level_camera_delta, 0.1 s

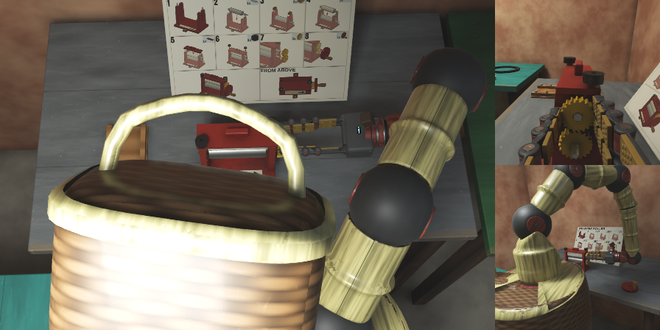R 91 1301 604, -99 10 -3, -4 -9 100, 38. Base. Camera 1414, 0 92 39, 100 0 0

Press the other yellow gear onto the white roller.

R499500500500501500491 B500500500
